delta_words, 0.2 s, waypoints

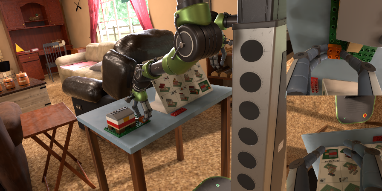R 378 265 1123, 0 100 0, -76 0 -65, 42, tips 0 -30 145, 12 30 146, -12 29 147. L -57 429 921, 3 100 -3, -67 4 74, 25, tips 0 21 144, 12 -21 147, -12 -21 146. Base. Camera 462, -4 33 94, 99 13 0

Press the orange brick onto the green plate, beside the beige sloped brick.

R right 0 open 1t500500500i500499501m500500500 L right 2 near 2 tipaway 0 close 15t500471486i500527488m500527488 B500500500
